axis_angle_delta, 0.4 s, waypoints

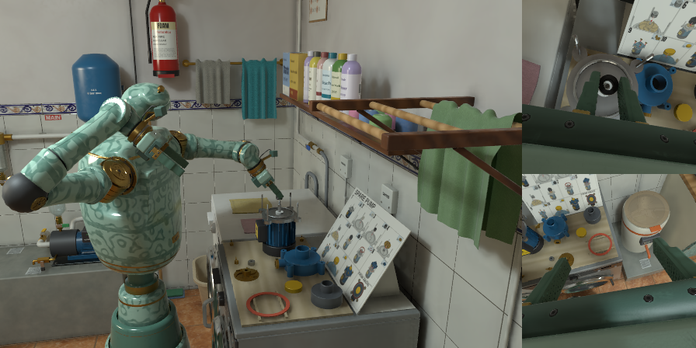R 313 -302 477, 73 15 -67, 28 -95 10, 110. L 487 203 242, 57 23 -79, 38 -92 0, 25. Base. Camera 767 -1378 797, -21 94 -28, 98 21 0

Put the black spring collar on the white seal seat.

left position: 0.2 -0.1 -0.4; rotation: 0.88 -0.47 0.00 0.7; gripper: 0.0
base: 0.0 0.0 0.0
